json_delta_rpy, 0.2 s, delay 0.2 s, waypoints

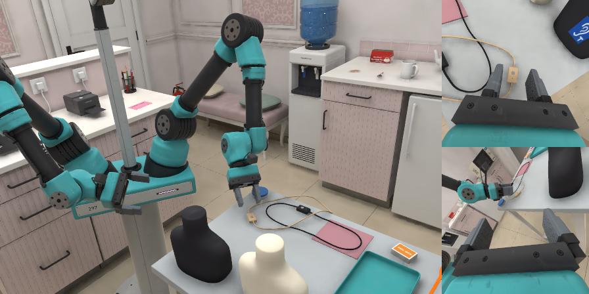R 468 27 133, 32 93 -19, 80 -37 -47, 94. L 522 336 62, 77 -6 -64, -7 -100 0, 44. Camera 1378 42 688, -87 22 -44, 28 96 -8

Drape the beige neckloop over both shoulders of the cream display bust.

{"right": {"position": {"x": -0.2, "y": 0.0, "z": 0.1}}, "left": {"position": {"x": 23.0, "y": -4.2, "z": -36.4}, "rotation": {"roll": 0.1, "pitch": -0.2, "yaw": -0.3}}}
